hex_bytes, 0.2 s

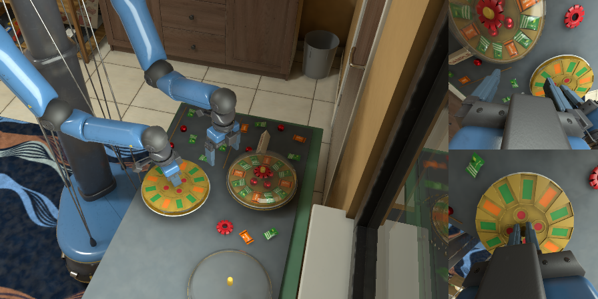R -155 1126 880, 18 98 10, 48 0 -87, 13. L 1 1051 932, 0 100 0, -75 0 -66, 94. Base. Camera 1211, 0 74 67, 100 0 0

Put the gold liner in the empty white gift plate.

7EA800865800800800E5E800800800800800800000800800800
